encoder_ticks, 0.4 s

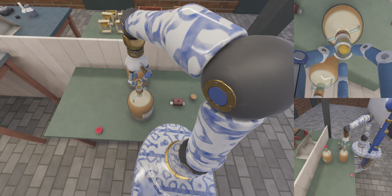R joints -52 6 -15 105 2 70 -59, 359 238 1069, -2 0 -100, -9 100 0, 31, tips 0 -23 147, 21 12 147, -20 12 147. Torso joints 511. Base. Camera 7 159 1518, 50 5 -87, 11 -99 0
1457,2119,1878,3242,2075,2847,1377,31,0,-23,147,21,12,147,-20,12,147,511,0,0,2048

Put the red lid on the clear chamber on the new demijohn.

1407,2078,1926,3263,2063,2865,1479,70,0,-43,147,37,21,147,-37,21,147,511,0,0,2048
